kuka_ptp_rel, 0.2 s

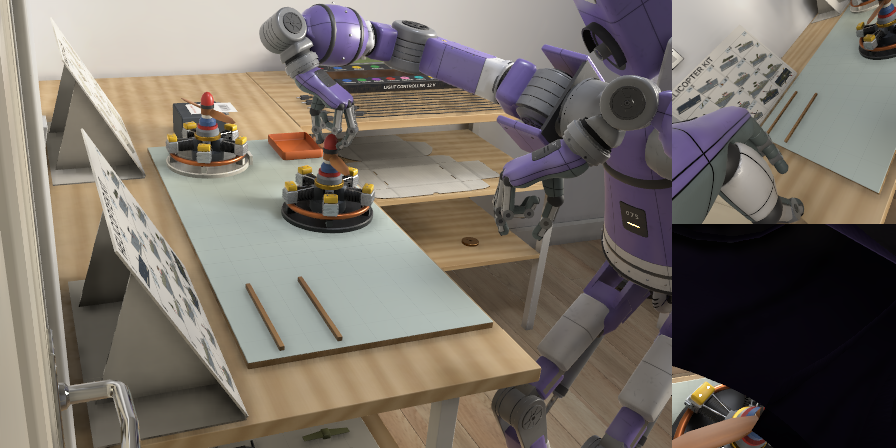R joints 163 79 -121 76 130 -115 -109, 384 -455 168, 0 0 -100, -44 90 0, 31, tips 15 24 125, 24 69 125, 7 69 125, -10 40 66. L joints 151 51 -95 121 99 -61 23, 462 70 214, 0 0 -100, -65 76 0, 18, tips 15 -25 125, 15 -70 126, 6 -44 74, -10 -40 66. Torso joints 308. Base. Camera 1300 679 675, -58 -70 -43, -79 62 6

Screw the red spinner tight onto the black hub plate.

R: PTP_REL {A1 0.22, A2 0.70, A3 0.34, A4 0.49, A5 -0.03, A6 0.44, A7 1.47}
R: GRIP(19.9)
R: SET_thumb({thumb_x -0.1, thumb_y 5.9, thumb_z 0.0})
R: SET_index({index_x 0.0, index_y -5.1, index_z 0.0})
R: SET_middle({middle_x 0.5, middle_y -4.6, middle_z 0.1})
L: GRIP(17.2)
